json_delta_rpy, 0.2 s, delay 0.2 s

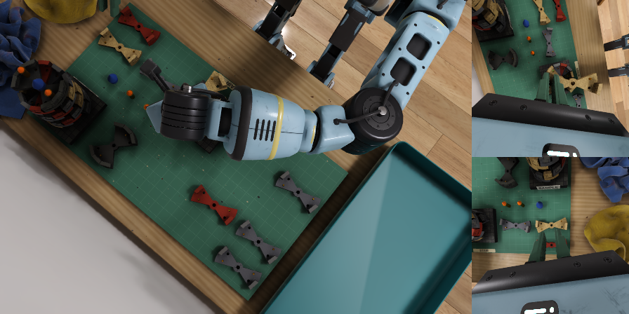R 481 -289 161, 42 9 -90, 20 -98 0, 18. L 557 -16 214, -18 -39 -90, -90 43 0, 7. Base. Camera 689 250 1080, -14 -12 -98, -63 77 -1

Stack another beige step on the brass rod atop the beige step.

{"left": {"position": {"x": 0.3, "y": 0.0, "z": -9.0}, "grip": 0.00}}
